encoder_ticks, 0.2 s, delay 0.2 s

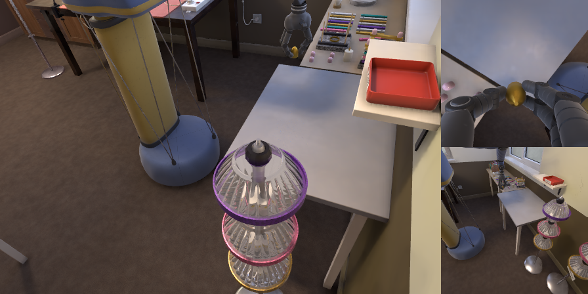R joints 88 -3 -114 84 -66 0 -38, 694 217 839, 1 0 -100, -81 -58 -1, 25, tips 0 -24 176, 15 22 178, -15 24 178. Torso joints 800. Base. Camera 1082 -972 1500, -42 56 -71, 85 51 -10
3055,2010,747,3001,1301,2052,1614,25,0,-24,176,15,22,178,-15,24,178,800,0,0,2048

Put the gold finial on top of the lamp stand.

3072,2027,757,3025,1292,2059,1614,10,0,-4,169,15,7,173,-15,8,172,800,0,0,2048
